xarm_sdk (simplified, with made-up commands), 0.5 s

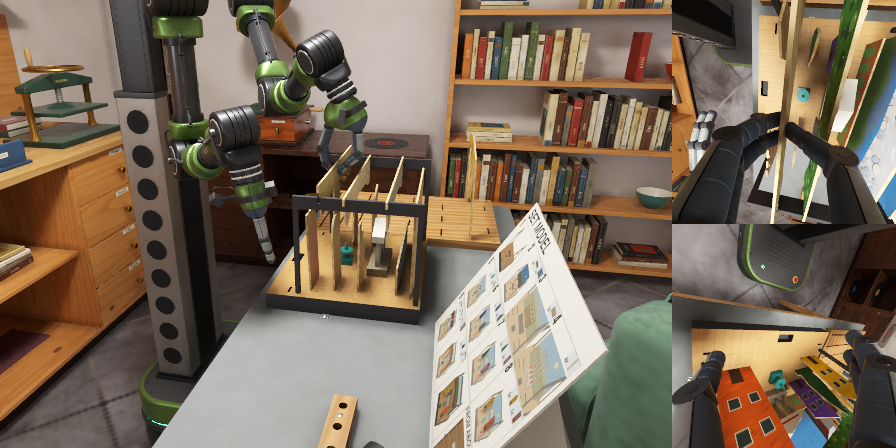R 315 -379 126, -1 56 -83, -35 77 53, 126, tips 0 -75 145, 12 74 146, -12 74 146. L 447 -281 236, -15 0 -99, 99 0 -15, 0, tips 0 7 144, 12 -7 146, -12 -7 146. Base. Camera 660 -1306 529, -19 91 -38, 98 21 0
right.set_servo_cartesian([314.7, -379.2, 126.1, 147.3, 11.1, -162.7])
right.set_gripper_position(850)
right.move_thumb(0.0, -75.2, 145.2)
right.move_index(11.5, 73.9, 146.4)
right.move_middle(-11.5, 73.8, 146.5)
left.set_servo_cartesian([447.4, -280.8, 236.3, -171.2, 0.0, 89.9])
left.set_gripper_position(0)
left.move_thumb(0.0, 7.3, 144.2)
left.move_index(11.5, -7.2, 145.9)
left.move_middle(-11.5, -7.3, 146.2)
base.move(0.0, 0.0, 0.0)

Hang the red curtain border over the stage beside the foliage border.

right.set_servo_cartesian([314.8, -378.8, 126.2, 147.4, 11.1, -162.7])
right.move_index(11.5, 73.9, 146.5)
right.move_middle(-11.5, 73.6, 146.5)
left.set_servo_cartesian([447.6, -281.8, 228.5, -170.2, -0.8, 89.9])
left.move_thumb(0.0, -16.7, 130.2)
left.move_index(11.5, 14.7, 134.0)
left.move_middle(-11.5, 15.7, 133.2)
base.move(0.0, -0.1, 0.0)
